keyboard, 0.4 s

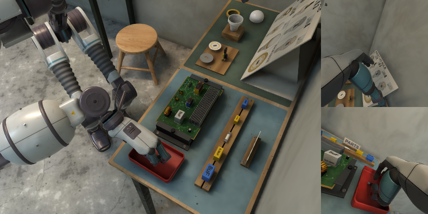R -64 762 333, 24 96 -17, 72 -29 -63, 6, tips 25 39 132, 29 76 136, 8 56 79. L 223 414 676, 64 65 -40, -53 0 -85, 119, tips 21 13 152, 30 -130 154, 6 -130 154. Base. Camera 784, -5 82 57, 100 6 0

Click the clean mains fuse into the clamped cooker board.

R> d37 r53 w13 i2 j3 x2 thumb -1 1 0 index -2 0 0 middle 0 0 9
